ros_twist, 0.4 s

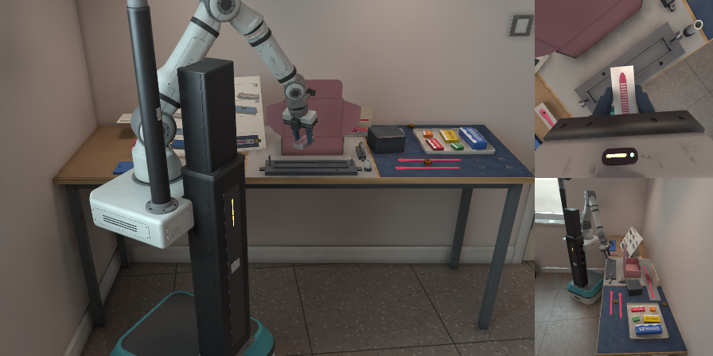R -210 -462 137, -1 -33 -94, -100 3 0, 39. Base. Camera -932 1063 839, 44 -77 -45, -87 -49 -1

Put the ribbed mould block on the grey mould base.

twist: {linear: {x: -0.098, y: -0.094, z: -0.045}, angular: {x: 0.02, y: -0.01, z: -1.21}}
gripper: {position: 0.029}
cmd_vel: {linear: {x: 0.000, y: 0.000}, angular: {z: 0.000}}
